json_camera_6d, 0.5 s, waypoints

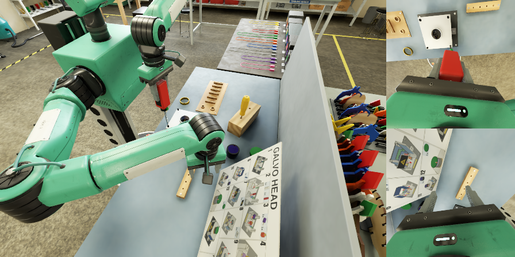R 38 142 580, 3 65 76, -98 16 -10, 74. L -114 -125 628, 3 65 76, -56 64 -53, 42. Base. Camera 666, -3 -66 -75
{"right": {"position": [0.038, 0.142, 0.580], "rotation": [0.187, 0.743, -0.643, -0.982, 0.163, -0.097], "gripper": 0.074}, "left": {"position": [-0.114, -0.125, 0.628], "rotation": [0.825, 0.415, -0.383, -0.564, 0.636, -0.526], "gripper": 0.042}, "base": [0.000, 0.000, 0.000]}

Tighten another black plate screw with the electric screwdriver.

{"right": {"position": [0.038, 0.142, 0.580], "rotation": [0.186, 0.743, -0.643, -0.982, 0.163, -0.097], "gripper": 0.074}, "left": {"position": [-0.114, -0.118, 0.636], "rotation": [0.825, 0.415, -0.383, -0.564, 0.636, -0.526], "gripper": 0.032}, "base": [0.000, 0.000, 0.000]}
